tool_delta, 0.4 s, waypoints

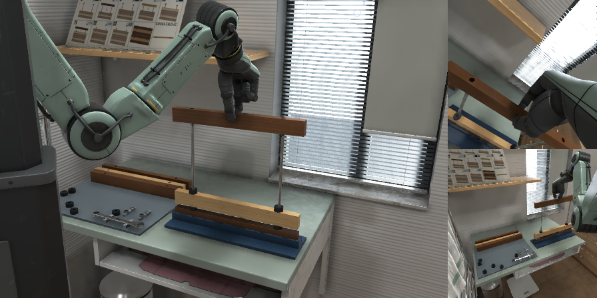R 32 260 1071, 3 100 1, 45 -2 89, 6, tips 21 38 148, 22 71 150, 8 54 76, -13 52 68. Base. Camera 1342, 0 31 95, 100 -1 0

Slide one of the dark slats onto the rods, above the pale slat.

R502497641500501500494t503517494i502483494m500500500r500500500 B500500500
